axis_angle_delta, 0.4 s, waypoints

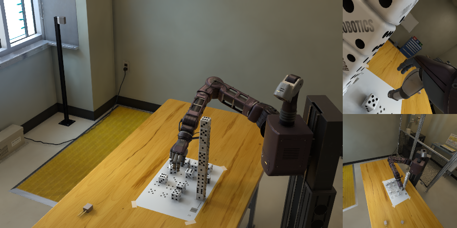R 489 -15 176, 13 24 -96, 46 85 27, 53, tips 13 6 105, 20 72 106, 5 72 105, -8 34 55, -18 33 50. Base. Camera 661 1537 1261, -7 -88 -47, -100 7 2

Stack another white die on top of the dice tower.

position: 1.0 -0.1 -11.2; rotation: 0.87 -0.47 -0.15 0.4; gripper: 5.3; thumb: 0.0 0.0 0.0; index: 0.0 0.0 0.0; ring: 0.0 0.0 0.0; little: 0.0 0.0 0.0
base: 0.0 0.0 0.0
